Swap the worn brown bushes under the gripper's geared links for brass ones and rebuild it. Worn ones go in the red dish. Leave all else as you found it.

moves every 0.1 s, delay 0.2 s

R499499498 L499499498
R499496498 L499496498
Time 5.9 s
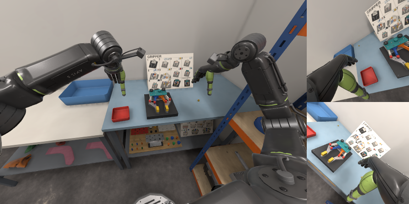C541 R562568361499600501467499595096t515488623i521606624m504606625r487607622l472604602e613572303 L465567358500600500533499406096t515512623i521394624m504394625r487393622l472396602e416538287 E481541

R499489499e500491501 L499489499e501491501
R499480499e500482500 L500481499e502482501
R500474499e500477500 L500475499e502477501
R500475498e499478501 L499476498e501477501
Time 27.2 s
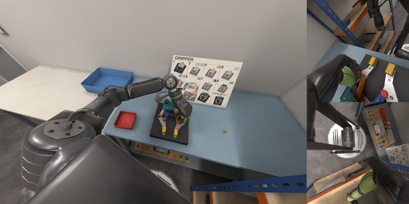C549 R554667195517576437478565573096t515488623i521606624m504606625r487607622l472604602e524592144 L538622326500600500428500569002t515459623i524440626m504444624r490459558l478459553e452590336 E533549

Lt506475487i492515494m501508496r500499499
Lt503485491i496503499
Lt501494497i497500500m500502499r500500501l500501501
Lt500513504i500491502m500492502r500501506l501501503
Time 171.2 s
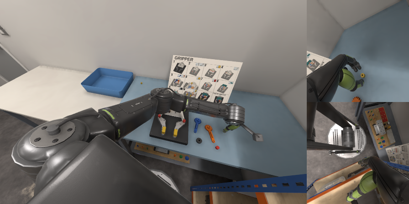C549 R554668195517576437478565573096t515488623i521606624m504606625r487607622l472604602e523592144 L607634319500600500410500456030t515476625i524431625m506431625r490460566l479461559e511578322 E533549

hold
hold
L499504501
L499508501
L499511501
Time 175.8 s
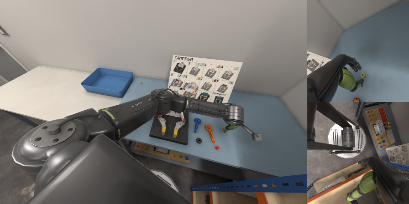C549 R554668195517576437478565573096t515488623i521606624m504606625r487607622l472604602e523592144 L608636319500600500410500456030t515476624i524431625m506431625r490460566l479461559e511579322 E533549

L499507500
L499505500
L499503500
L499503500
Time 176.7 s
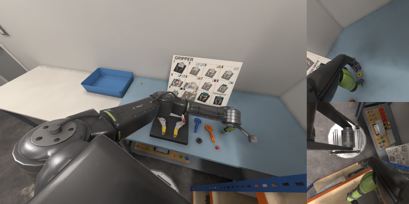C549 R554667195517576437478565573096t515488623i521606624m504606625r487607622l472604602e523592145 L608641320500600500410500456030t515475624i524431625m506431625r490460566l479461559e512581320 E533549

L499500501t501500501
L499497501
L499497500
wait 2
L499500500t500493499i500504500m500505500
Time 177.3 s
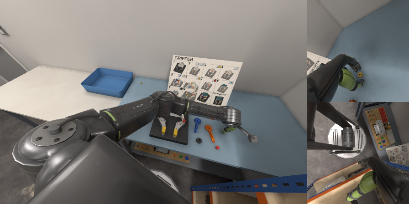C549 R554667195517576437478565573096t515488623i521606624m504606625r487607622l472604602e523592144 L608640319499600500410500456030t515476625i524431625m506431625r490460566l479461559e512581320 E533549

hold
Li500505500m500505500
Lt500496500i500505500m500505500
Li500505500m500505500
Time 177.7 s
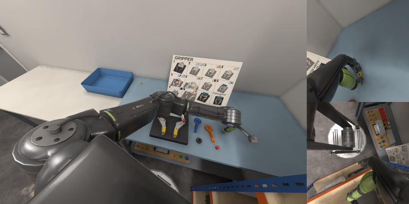C549 R554667195517576437478565573096t515488623i521606624m504606625r487607622l472604602e523592144 L608641319500600500410500456020t516470624i524434625m506435625r490460566l479461559e512581320 E533549

Lt499497500i500505500m500505500
Lt499496500i500505500m500505500
Lt500496500i500505500m500505500
Lt500501500m500501500
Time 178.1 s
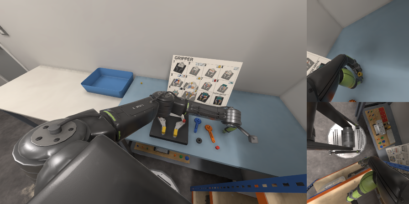C549 R554667195517576437478565573096t515488623i521606624m504606625r487607622l472604602e523592144 L608641319500600500410500456011t515466624i524440625m506441626r490460566l479461559e512581320 E533549

Lt501496498i499502499m500502498
Lt501490497i499503499m500504498r500500498l500500498
Lt501488497i499503499m500504498r500500497l500500497
Lt501492498i499503499m500503499
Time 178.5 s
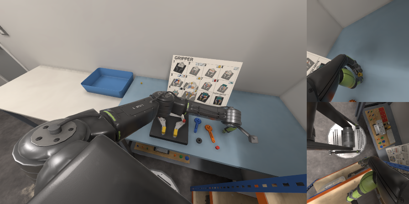C549 R554667195517576437478565573096t515488623i521606624m504606625r487607622l472604602e523592144 L608641319500600500410500456008t515466624i524443626m506443625r490460565l479461559e512581320 E533549

L499497500t500493498i499504498r500500497l501500497
L499494500m500504498r500500497
L499491501r500500497l501499498
L499489501r500500497l500500498
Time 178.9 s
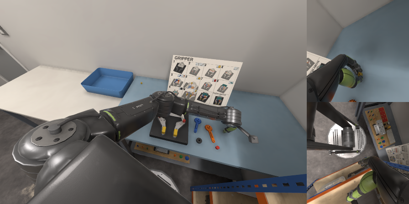C549 R554667195517576437478565573096t515488623i521606624m504606625r487607622l472604602e523592144 L608640319500600500410500456007t515465624i524442625m506443625r491460561l479461555e512581320 E533549

L498492500l500500498
Lt500492497r499499498l500500498
Lr499499498
Ll500499499
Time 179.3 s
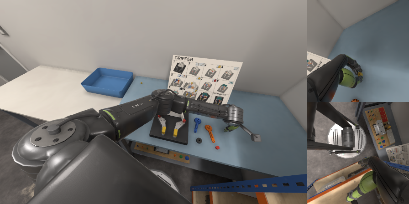C549 R554667195517576437478565573096t515488623i521606624m504606625r487607622l472604602e523592144 L608637319500600500410500456007t515465624i524442625m506443625r491460559l479461553e511580321 E533549

L500498500t501491498r500499499
L499492501i499505499l500499499
L498484501t501491497m500505498r500499499l500499499
L497475501500499499500i499505498r500499499
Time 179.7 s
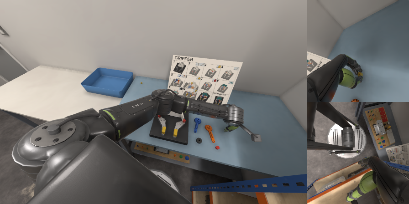C549 R554667195517576437478565573096t515488623i521606624m504606625r487607622l472604602e523592144 L608636319500600500410500456007t515465624i524442625m506443625r490459557l479460552e512579321 E533549

L493468502499497500500t501490497r500498499
L483464507499494500500e489483516
L471466512500490500500e480483522
L459478516500486500500
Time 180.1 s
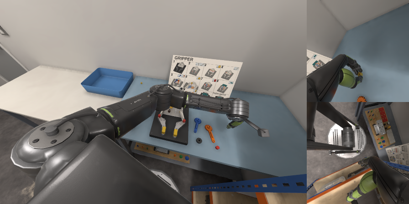C549 R554668195517576437478565573096t515488623i521606624m504606625r487607622l472604602e523592145 L605623321500600500412500452007t515465624i524442625m507443625r490457556l478459551e508574326 E533549

L452492518500483501500
L450498519499482501500
L449500520499482500500e464503517
L449500520500483500500e464501515
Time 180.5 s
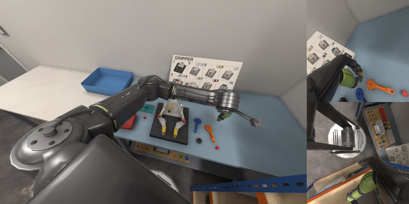C549 R554667195517576437478565573096t515488623i521606624m504606625r487607622l472604602e523592144 L588617327500600500424500435007t515464624i524442625m507443625r490457556l478459551e499572333 E533549

L448500520500482501500e462502513
L449500519499482501500e464502510
L450501519499482501500e464502508
L453500518500483501500e466502506
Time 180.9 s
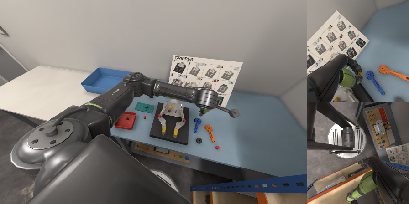C549 R554667195517576437478565573096t515488623i521606624m504606625r487607622l472604602e523592144 L566617335501600500444501417007t515464624i524442625m507443625r490457556l478459551e483573340 E533549

L455501517500484501500e467501504
L462502515499487501500e472501502
L469504513500489501500e476501501
L477507509500492501500
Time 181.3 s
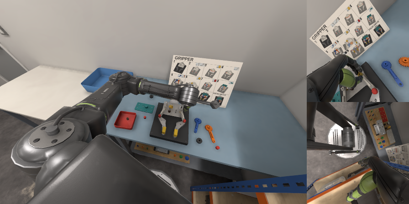C549 R554668195517576437478565573096t515488623i521606624m504606625r487607622l472604602e524592144 L545617343501600500467500405007t515464624i524442625m507443625r490457556l478459551e464574343 E533549

L486509505500495501500
L494507502500497500500
L498504501
hold
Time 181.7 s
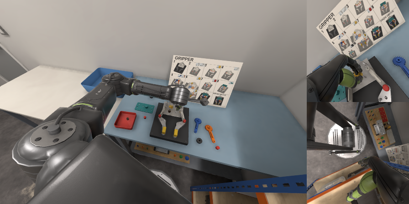C549 R554668195517576437478565573096t515488623i521606624m504606625r487607622l472604602e524592144 L538620346500600500476500403007t515464624i524442625m507443625r490457556l478459551e459575343 E533549

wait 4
L501500499
hold
L501500500
hold
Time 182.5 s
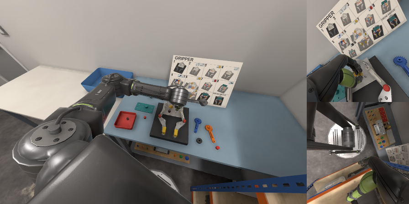C549 R554668195517576437478565573096t515488623i521606624m504606625r487607622l472604602e524592144 L538621346500600500476500403007t515464624i524442625m507443625r490457556l478459551e459576343 E533549

hold
L499501500
L498502499
L499502499
L500502500
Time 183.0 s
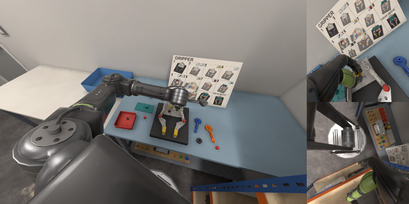C549 R554668195517576437478565573096t515488623i521606624m504606625r487607622l472604602e524592144 L538622346500600500476500403007t515464624i524442625m507443625r490457556l478459551e459576343 E533549

L500503500
L500503500
hold
hold
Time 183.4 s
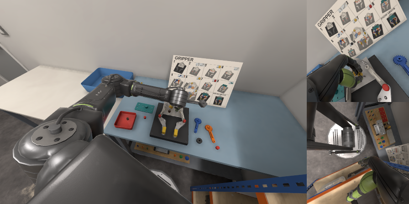C549 R554668195517576437478565573096t515488623i521606624m504606625r487607622l472604602e524592144 L538623346500600500476500403007t515464624i524442625m507443625r490457556l478459551e458577342 E533549

hold
L500504500
L500509500
L500515500
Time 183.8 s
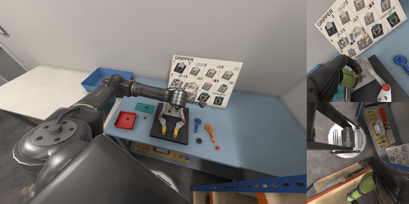C549 R554668195517576437478565573096t515488623i521606624m504606625r487607622l472604602e524592144 L537623346500600500476500403007t515464624i524442625m507443625r490457556l478459551e458577342 E533549

L501517500
L500513500
L500508499t500493498i499503499m499504498
Lt500497499i500501499m500501499
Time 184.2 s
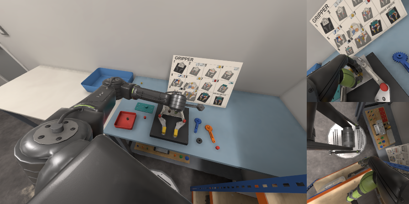C549 R554668195517576437478565573096t515488623i521606624m504606625r487607622l472604602e524592144 L537630346500600500476500403007t515464624i524442625m507443625r490457556l478459551e458580341 E533549

L500500500t500501500i500499500m500499500
Lt500503500i500497500m501497500
Lt500505500i500495500m500495500
Lt500506500i500494500m500492500r500502504l500500503
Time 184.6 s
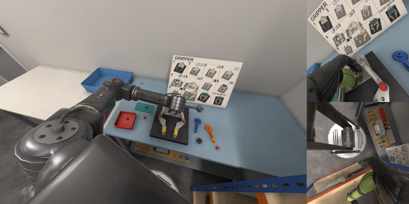C549 R554668195517576437478565573096t515488623i521606624m504606625r487607622l472604602e524592144 L537631346500600500476500403010t515466624i524441625m506441625r490457556l478459551e458581341 E533549

Lt500504500m500495500r500501504l500501503
Li500498500m500498500r500502506l501502506
Lr500500504l500501503
L500495500r500500503l500500503
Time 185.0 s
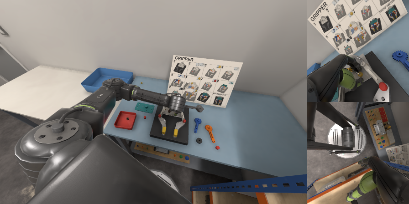C549 R554668195517576437478565573096t515488623i521606624m504606625r487607622l472604602e524592144 L537631346500600500476500403022t515471624i524435625m507434625r490458560l478459554e458581341 E533549

L501490500r500500502l500500502
L501484500r500500502e502490504
L500479500l500500501
L500476500r500501502l501500501
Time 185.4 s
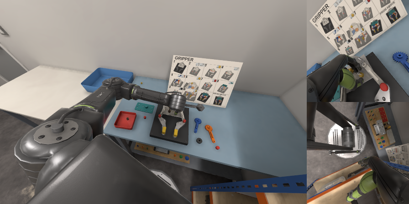C549 R554667195517576437478565573096t515488623i521606624m504606625r487607622l472604602e524592144 L538627346500600500476500403022t515472624i524435625m507434625r490459564l478460558e458579342 E533549

L500477500
L500481500
L500487500
L500493500
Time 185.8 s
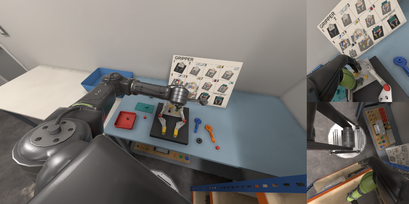C549 R554667195517576437478565573096t515488623i521606624m504606625r487607622l472604602e524592144 L537619346500600500476500403022t515472624i524435625m507434625r490460566l479460559e458575343 E533549

hold
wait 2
Lt500504501i499494502m499504498
Lt500516502i498481503m498516486
Lt500530501i495469501m499523467
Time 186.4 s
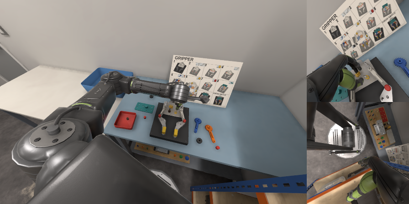C549 R554667195517576437478565573096t515488623i521606624m504606625r487607622l472604602e524592144 L537616346500600500476500403022t515472624i524434625m507434625r490460566l479460559e459574343 E533549

Lt500534498i495469497m501517461
Lt501524497i494481496m501504471
Li496492497m501500485
Lt500504499
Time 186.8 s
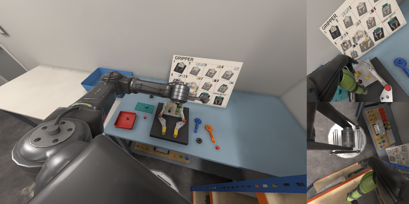C549 R554667195517576437478565573096t515488623i521606624m504606625r487607622l472604602e524592144 L537616346500600500476500403062t515505625i519399626m506458586r490460566l479460559e459574343 E533549

Lm500499496
Lm500499497
L500499500500501500500t500495501i500508501
L499500500500505500500t500489502i500518502
L497500501500509500500t500485501i500516501
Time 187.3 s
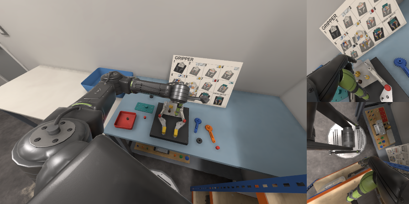C549 R554667195517576437478565573096t515488623i521606624m504606625r487607622l472604602e524592144 L537616346500600500476500403071t515512623i516395624m506456575r490460566l479460559e458574343 E533549

L495501501500515500500t500488500i500513500
L493501502500522500500t499491500i499512500
L490502502500529500500t499489500i499512500e463489497
L488502503500533500500t500489500i500512500
